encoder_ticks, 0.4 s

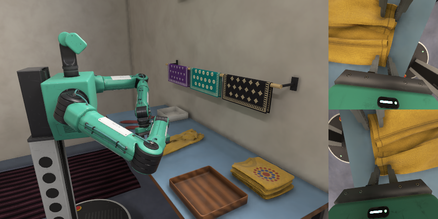R joints 65 42 -84 116 -104 78 -38, 467 -111 16, -7 21 -97, 94 35 1, 25. L joints 87 23 -112 120 69 -62 33, 422 3 17, 7 -19 -98, -94 -35 0, 24. Torso joints 606. Base. Camera 278 -1190 637, 20 93 -31, 98 -22 -3
2791,2526,1093,3366,870,2934,1614,25,3042,2315,779,3417,2837,1347,2418,24,606,0,0,2048

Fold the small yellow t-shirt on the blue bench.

2793,2518,1095,3351,874,2935,1607,11,3040,2320,778,3403,2850,1353,2397,11,606,0,0,2048
